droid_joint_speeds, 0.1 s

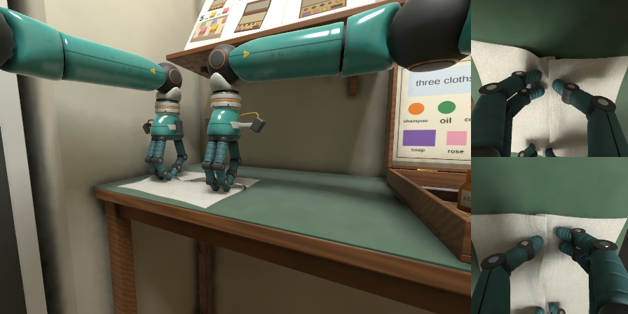R joints 119 31 -73 69 -88 92 90, 573 20 17, -2 1 -100, -90 44 2, 18, tips 0 -17 144, 12 16 146, -12 20 146. L joints 114 45 -71 56 -90 94 7, 663 167 16, -3 0 -100, 88 -48 -2, 11, tips 0 12 143, 12 -18 145, -12 -14 144. Torso joints 333. Base. Head 0 7. Camera 180 0 116, 99 0 -12, 0 -100 0

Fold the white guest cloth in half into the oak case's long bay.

[0.01, 0.01, -0.04, 0.13, -0.07, -0.02, 0.09, 1.00, 0.000, -0.004, -0.010, 0.000, -0.012, -0.008, 0.000, 0.000, 0.000, -0.03, 0.09, 0.01, 0.18, 0.01, 0.00, 0.09, 1.00, 0.000, 0.000, 0.000, 0.000, 0.000, 0.000, 0.000, 0.000, 0.000, 0.001, 0.000, 0.000, 0.00, 0.00, 0.00]
